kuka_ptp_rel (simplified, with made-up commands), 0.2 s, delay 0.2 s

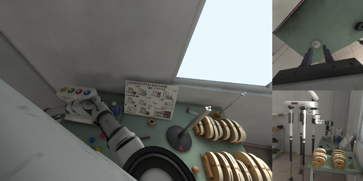R joints -63 81 -100 61 -87 73 128, 173 638 799, -11 0 -99, -8 -100 1, 34. Torso joints 686. Base. Head 29 46. Camera 241 39 1479, 61 33 -72, 48 -88 0

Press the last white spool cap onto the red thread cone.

PTP_REL {A1 -0.36, A2 -0.09, A3 0.05, A4 -0.60, A5 0.06, A6 0.00, A7 -0.25}
